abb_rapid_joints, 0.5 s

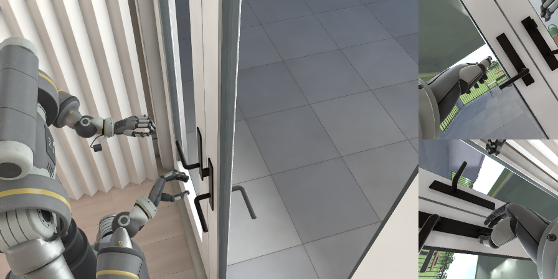R joints 17 46 -61 134 -53 -41 16, 440 -50 1047, 98 -7 -20, 14 93 33, 24, tips 13 21 104, 18 58 105, 4 59 105, -10 59 102, -23 61 92. L joints -33 61 -17 136 -64 -36 113, 377 216 975, 66 -25 -71, -73 2 -68, 0, tips 54 -80 67, 20 -68 88, 4 -70 93, -11 -66 89, -27 -57 77. Torso joints 312. Camera 326 -725 2103, 17 60 -78, 96 -28 -1
T_ROB_R: MoveAbsJ [17.0,46.3,-61.1,134.4,-52.7,-40.6,15.6], vmax, fine, tool0;
T_ROB_R: g_MoveTo 24.2;
T_ROB_R: Set_thumb [12.8,21.4,103.9];
T_ROB_R: Set_index [17.6,57.7,105.1];
T_ROB_R: Set_middle [3.6,58.8,104.9];
T_ROB_R: Set_ring [-10.3,58.8,102.5];
T_ROB_R: Set_little [-23.3,60.8,91.7];
T_ROB_L: MoveAbsJ [-32.9,61.0,-17.3,135.6,-64.3,-36.1,112.8], vmax, fine, tool0;
T_ROB_L: g_MoveTo 0.0;
T_ROB_L: Set_thumb [53.9,-80.3,67.0];
T_ROB_L: Set_index [19.6,-67.8,88.2];
T_ROB_L: Set_middle [4.2,-70.4,93.4];
T_ROB_L: Set_ring [-11.1,-65.8,88.9];
T_ROB_L: Set_little [-26.6,-57.4,76.6];
Set_torso [311.6];

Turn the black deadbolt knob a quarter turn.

T_ROB_R: MoveAbsJ [29.8,47.4,-67.9,129.6,-45.7,-36.5,-0.6], vmax, fine, tool0;
T_ROB_R: g_MoveTo 25.6;
T_ROB_R: Set_thumb [12.8,20.2,104.0];
T_ROB_R: Set_index [17.6,58.3,105.1];
T_ROB_R: Set_middle [3.6,58.3,104.9];
T_ROB_R: Set_ring [-10.4,58.7,102.5];
T_ROB_R: Set_little [-23.3,60.6,91.7];
T_ROB_L: MoveAbsJ [-32.9,61.0,-17.3,135.5,-64.4,-36.0,112.9], vmax, fine, tool0;
T_ROB_L: Set_thumb [53.4,-80.9,66.8];
T_ROB_L: Set_index [19.8,-67.5,88.4];
T_ROB_L: Set_middle [4.2,-71.1,93.6];
T_ROB_L: Set_ring [-10.8,-66.4,88.5];
T_ROB_L: Set_little [-26.9,-57.1,76.9];
